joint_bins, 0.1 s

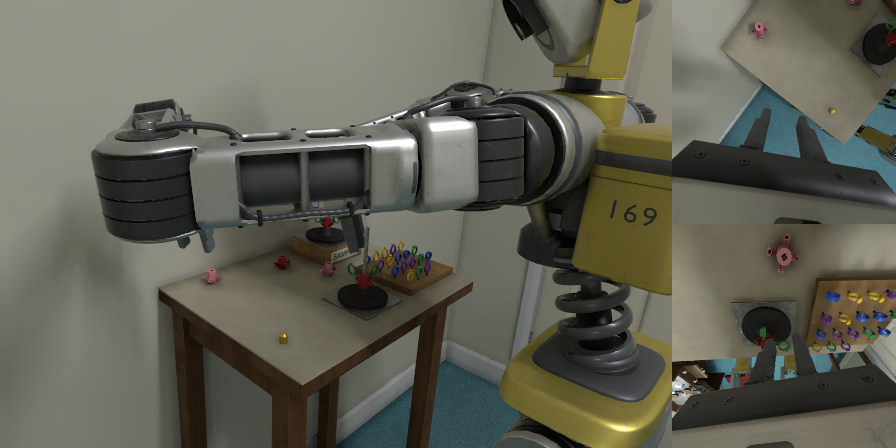R joints 94 10 -112 72 114 -85 41, 440 -45 102, -30 -8 -95, 28 -96 0, 24. L joints 80 65 -78 95 -83 76 -33, 485 297 172, 16 -30 -94, -88 -47 0, 36. Torso joints 421. Base. Camera -187 648 454, 67 -67 -31, -70 -72 5

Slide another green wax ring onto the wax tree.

134 149 125 158 109 141 108 55 128 128 128 128 128 128 128 84 128 128 128 128
